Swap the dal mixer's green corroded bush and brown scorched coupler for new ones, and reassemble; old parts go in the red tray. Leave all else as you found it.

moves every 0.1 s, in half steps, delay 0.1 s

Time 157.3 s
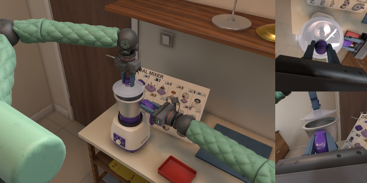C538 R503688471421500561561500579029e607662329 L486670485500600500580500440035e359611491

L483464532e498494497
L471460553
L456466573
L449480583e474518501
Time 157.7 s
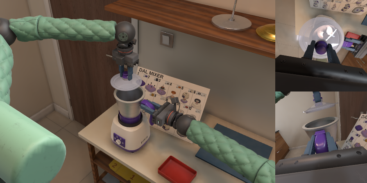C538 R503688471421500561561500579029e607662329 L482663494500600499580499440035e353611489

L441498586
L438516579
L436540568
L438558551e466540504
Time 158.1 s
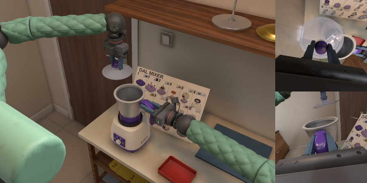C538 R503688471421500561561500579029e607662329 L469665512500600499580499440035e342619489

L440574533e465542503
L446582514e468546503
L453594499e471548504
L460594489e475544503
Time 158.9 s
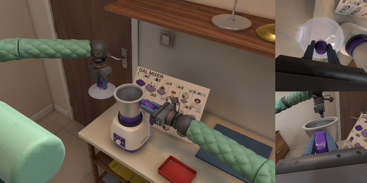C538 R503688471421500561561500579029e607662329 L449704515500600500580500440035e325637488

L478594459e496534505
L480592458e499534506
L482594454e503534508
L485596452e509528509
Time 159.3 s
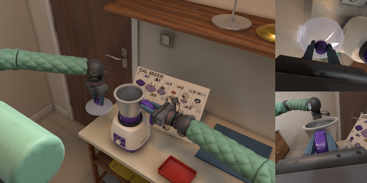C538 R503688471421500561561500579029e607662329 L444727505500600500580500440035e321644487

L486592453
L489586457
L492574464e516536513
L495556476e515542511
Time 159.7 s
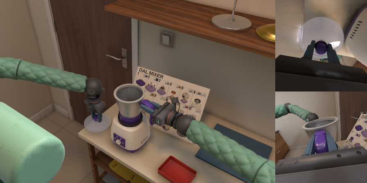C538 R503688471421500561561500579029e607662329 L442746497500600500580500440035e322650488

L498536487
L498524494
L500510497
L500508497
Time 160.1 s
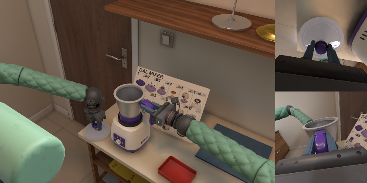C538 R503688471421500561561500579029e607662329 L441752496500600499580500440035e322655489

hold
hold
hold
hold
L500498497500500500521
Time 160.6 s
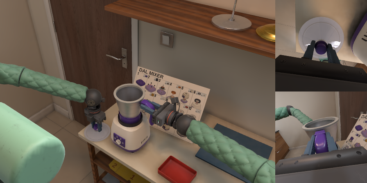C538 R503688471421500561561500579029e607662329 L441753495500600500580500440035e322655489

hold
hold
hold
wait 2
L499484498
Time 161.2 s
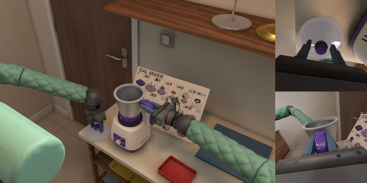C538 R503688471421500561561500579029e607662329 L442754495500600499580500440056e323655489

L499468498
L499444496500506500500
L499422496500518500500e498476497
L500400497500544500500
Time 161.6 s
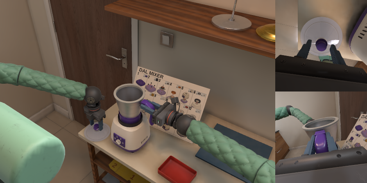C538 R503688471421500561561500579029e607662329 L441746495500600499578500438056e320652488

L500390497501570502486
L502392496501588502500e500472497
L508390497500600500500e507468500
L511396495500606500500e514470502
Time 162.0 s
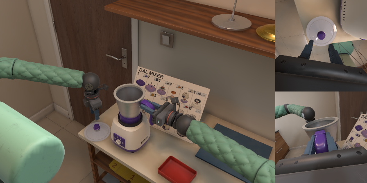C538 R503688471421500561561500579029e607662329 L442724495500600500536500407042e317646485

L514404492500606500500e521470505
L517410493500606500500e525470507
L520414493500606500500
L526416491500608500500
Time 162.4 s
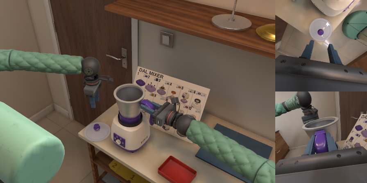C538 R503688471421500561561500579029e607662329 L445704495500600500460500408042e319640485

L529420489500606500500e542470514
L535422487500608500500e545464515
L540422487500608500500
L547430484500606500500
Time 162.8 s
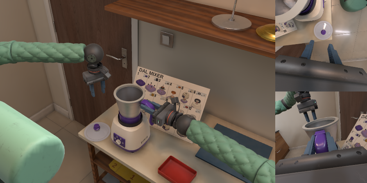C538 R503688471421500561561500579029e607662329 L451687493500600500407500464042e326634488

L556434482500606500500e569472522
L567442480500606500500e579466522
L579448476502608499500e591470524
L589468473502606499500e603480527
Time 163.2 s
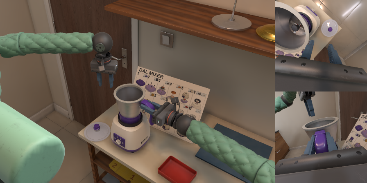C538 R503688471421500561561500579029e607662329 L464674490500600500409500540042e340627491

L595488472500600500500e609492528
L593514473500588500500e605502526
L575538478500570500500e587516522
L546556485500546500500e557528518
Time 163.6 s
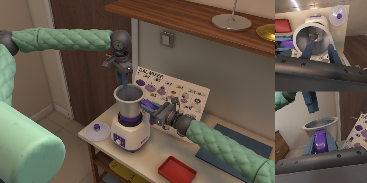C538 R503688471421500561561500579029e607662329 L485676484499600500460500592042e359627496

L517562493500520497500e529532514
L499562496500506497500
L496550498
L498534497500500500500
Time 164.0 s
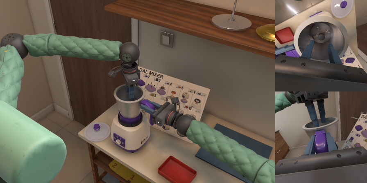C538 R503688471421500561561500579029e607662329 L487688484500600500469500595042e361632498

L500514497
hold
hold
hold
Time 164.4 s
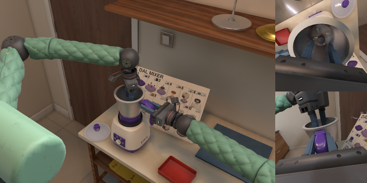C538 R503688471421500561561500579029e607662329 L487691484500600500469500595042e362633498

hold
L499510498
L499522498
L498530497e515512504
L499528496
